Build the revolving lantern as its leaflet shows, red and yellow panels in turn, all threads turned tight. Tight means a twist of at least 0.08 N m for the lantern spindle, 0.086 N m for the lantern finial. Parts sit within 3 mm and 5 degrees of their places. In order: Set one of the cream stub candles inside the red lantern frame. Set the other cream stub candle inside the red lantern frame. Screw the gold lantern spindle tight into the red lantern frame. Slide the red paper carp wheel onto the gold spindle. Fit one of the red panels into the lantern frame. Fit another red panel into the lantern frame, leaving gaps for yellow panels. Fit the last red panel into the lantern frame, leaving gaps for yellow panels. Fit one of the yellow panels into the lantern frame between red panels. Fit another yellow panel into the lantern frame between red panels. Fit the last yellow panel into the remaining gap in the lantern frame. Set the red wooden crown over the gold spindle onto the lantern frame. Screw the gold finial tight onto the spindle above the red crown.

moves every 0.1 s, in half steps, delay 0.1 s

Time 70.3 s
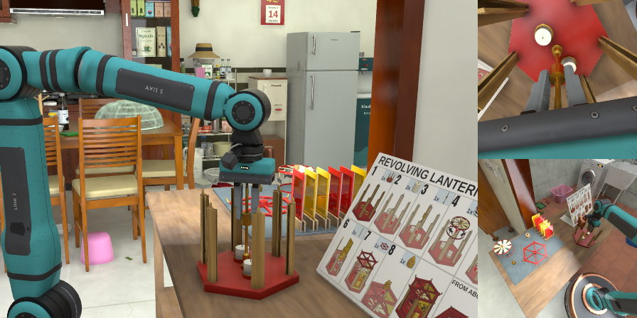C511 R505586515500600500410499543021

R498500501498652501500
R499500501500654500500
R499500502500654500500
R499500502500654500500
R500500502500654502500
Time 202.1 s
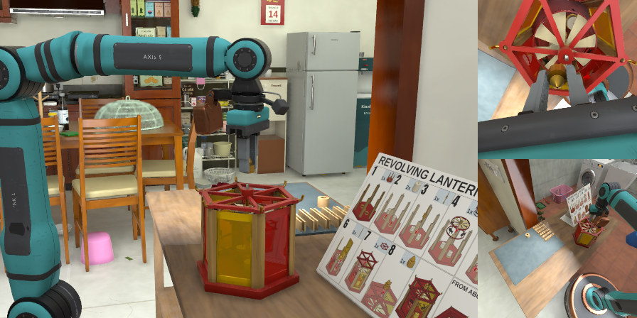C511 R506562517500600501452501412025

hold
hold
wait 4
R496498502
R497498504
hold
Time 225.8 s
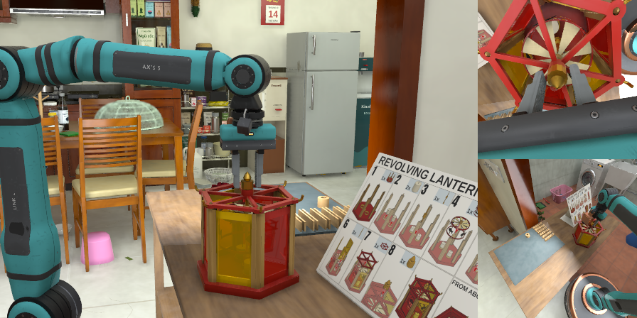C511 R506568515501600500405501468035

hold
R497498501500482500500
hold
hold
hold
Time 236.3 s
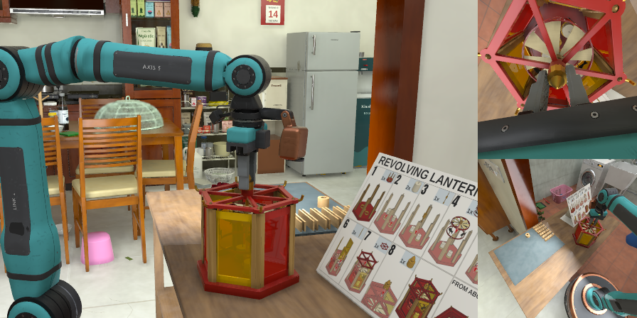C511 R506569515500600500559500581025

R498498501500652500500
R497498500500650500500
R497498501500650500500
R497498501500650500500
R498498500500652502500
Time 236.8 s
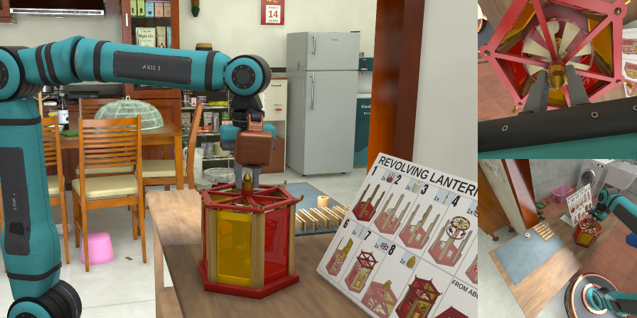C511 R506569515500600500600500494025

R498498500500652502500
R498498501501654502500
R498498501501638502500
R497498500501598502500
hold
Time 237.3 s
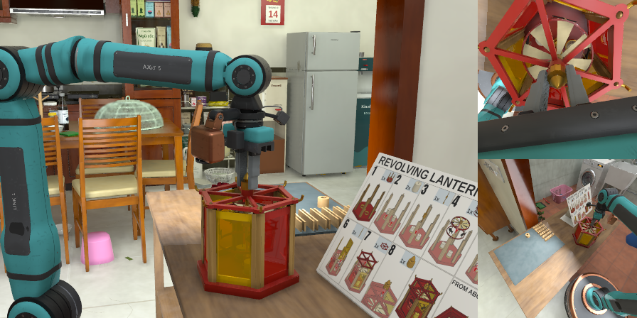C511 R506569515500600500555500416025

R497498501500524500500
hold
hold
hold
hold
R497498501500520500500
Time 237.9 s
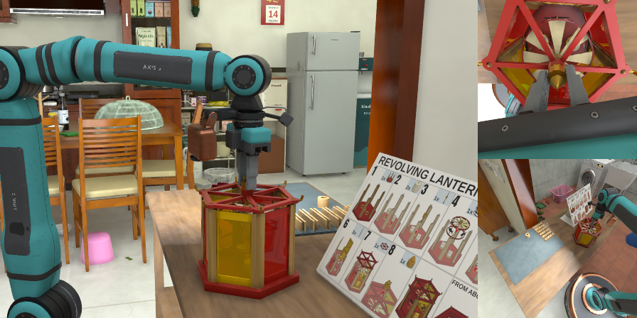C511 R506569515500600500547500411025

R497498501500538500500
R497498501500538500500
hold
hold
hold
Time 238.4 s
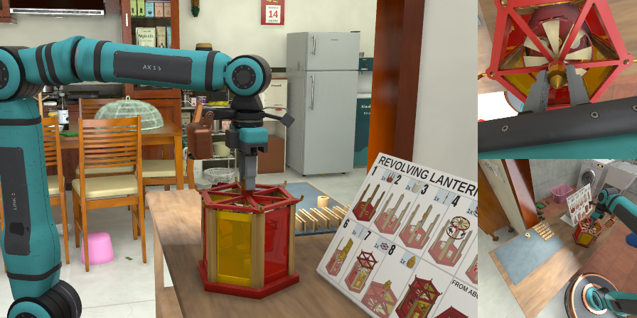C511 R506569515500600500531500405025

hold
hold
R497498501500502500535
hold
hold
hold
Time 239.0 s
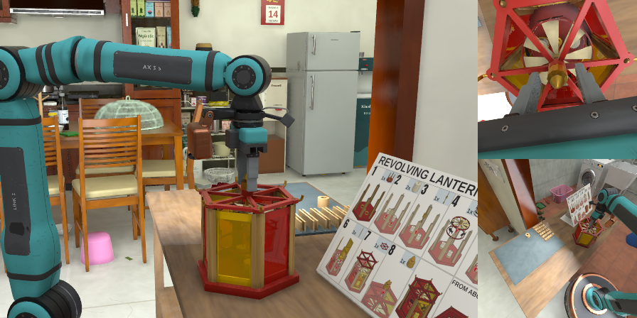C511 R506569515500600500530500405060

R497482501
R498454499
R498418499
R498386499
R497368501
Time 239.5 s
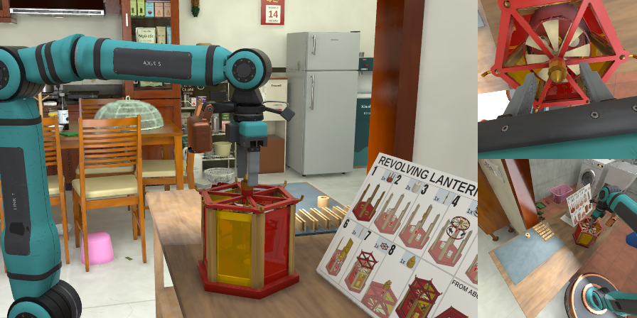C511 R506562515500600500530500405060

R497364501
R496374501
R496390501
R496416501
R497448501
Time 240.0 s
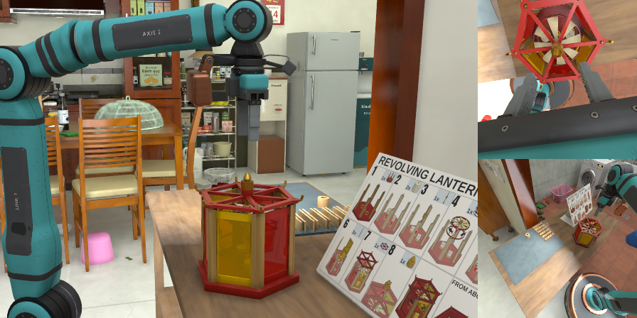C511 R506540515500600500530500405060

hold
hold
hold
hold
hold
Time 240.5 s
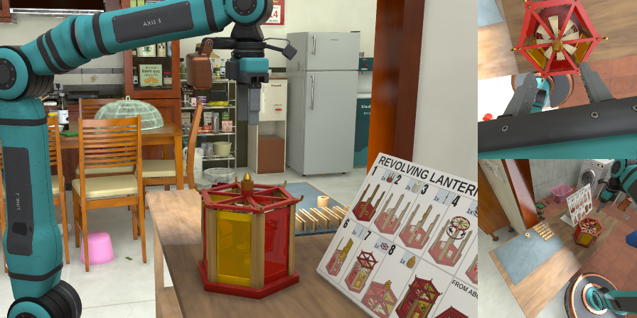C511 R506534515500600500530500405060

hold
hold
hold
hold
hold
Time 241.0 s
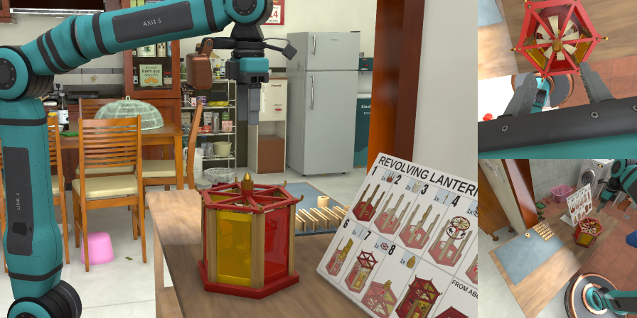C511 R506534515500600500530500405060

hold
hold
hold
hold
hold
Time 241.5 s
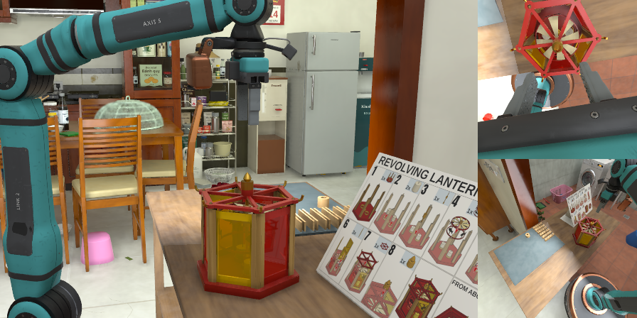C511 R506534515500600500530500405060

done
